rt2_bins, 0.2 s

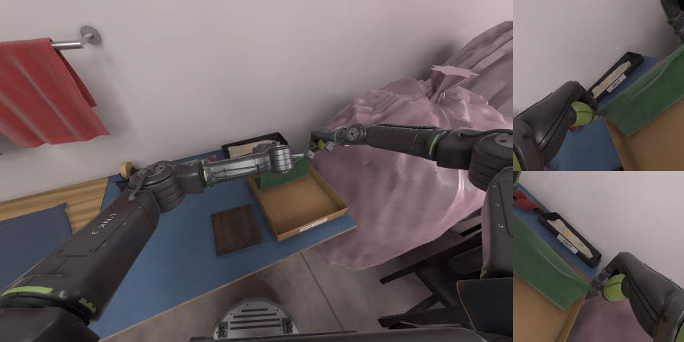R 668 -275 953, 24 9 -97, 85 46 25, 0, tips 8 43 123, 17 46 124, 6 45 62, -10 43 56, -22 42 51. L 586 -66 956, 24 9 -97, -96 -15 -25, 0, tips 8 -45 124, 17 -48 125, 6 -46 63, -10 -43 56, -22 -42 51. Base. Head -3 46. Camera 105 -7 1423, 69 -3 -72, -5 -100 0

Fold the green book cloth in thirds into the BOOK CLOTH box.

0 137 131 124 128 128 128 255 128 128 128 128 128 128 128 128 128 128 128 128 128 128 128 137 130 124 128 128 128 255 128 128 128 128 128 128 128 128 128 128 128 128 128 128 128 128 128 128 128 128
